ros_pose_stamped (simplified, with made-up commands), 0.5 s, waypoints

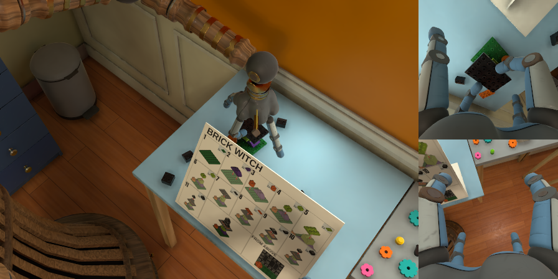R 645 -417 236, 49 9 -87, -36 -89 -29, 195, tips 0 -110 179, 109 0 179, 0 109 179, -109 0 179. L 724 191 79, -3 0 -100, -88 -47 2, 49, tips 0 35 165, 123 0 175, 0 -34 164, -115 0 177. Base. Camera 460 -470 1198, 10 50 -86, 97 -22 -2
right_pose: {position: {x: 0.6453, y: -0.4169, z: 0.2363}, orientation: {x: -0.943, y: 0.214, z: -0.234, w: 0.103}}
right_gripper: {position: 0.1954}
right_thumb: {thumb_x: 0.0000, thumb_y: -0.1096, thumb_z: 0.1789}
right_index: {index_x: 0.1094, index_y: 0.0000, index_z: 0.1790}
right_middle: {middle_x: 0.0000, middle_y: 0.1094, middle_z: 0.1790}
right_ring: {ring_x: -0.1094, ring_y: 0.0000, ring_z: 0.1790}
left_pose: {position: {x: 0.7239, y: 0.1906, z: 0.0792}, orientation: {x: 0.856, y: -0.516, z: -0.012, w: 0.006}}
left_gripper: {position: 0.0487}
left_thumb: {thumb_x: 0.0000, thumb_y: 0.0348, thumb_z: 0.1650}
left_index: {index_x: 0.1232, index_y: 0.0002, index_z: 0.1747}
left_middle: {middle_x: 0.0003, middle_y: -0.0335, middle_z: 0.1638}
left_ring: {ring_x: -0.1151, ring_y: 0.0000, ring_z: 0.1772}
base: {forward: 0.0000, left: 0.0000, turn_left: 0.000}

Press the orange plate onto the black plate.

right_pose: {position: {x: 0.6455, y: -0.4168, z: 0.2363}, orientation: {x: -0.943, y: 0.214, z: -0.234, w: 0.103}}
left_pose: {position: {x: 0.7237, y: 0.1909, z: 0.1000}, orientation: {x: 0.856, y: -0.517, z: -0.011, w: 0.004}}
left_gripper: {position: 0.0517}
left_thumb: {thumb_x: 0.0000, thumb_y: 0.0359, thumb_z: 0.1665}
left_index: {index_x: 0.1367, index_y: 0.0002, index_z: 0.1655}
left_middle: {middle_x: 0.0003, middle_y: -0.0345, middle_z: 0.1658}
left_ring: {ring_x: -0.1340, ring_y: 0.0000, ring_z: 0.1670}
